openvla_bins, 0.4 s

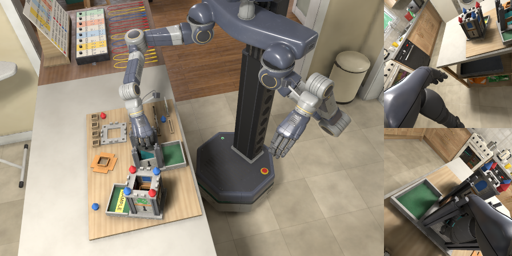R -186 60 1424, 3 65 76, 41 69 -61, 1, tips 15 37 124, 21 55 126, 5 53 125, -12 49 122, -28 50 109. L 321 50 1172, 4 64 77, 74 -53 41, 96, tips 15 12 123, 21 -106 124, 4 -106 125, -13 -107 122, -28 -104 102. Base. Camera 1219, -3 -64 -77

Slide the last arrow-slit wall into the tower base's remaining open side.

128 129 128 128 128 128 18 128 116 132 129 138 131 128 133 129 128 133 129 128 130 128 128 128 128 128 128 128 255 128 128 128 128 128 128 128 128 128 128 128 128 128 128 128 128 128 128
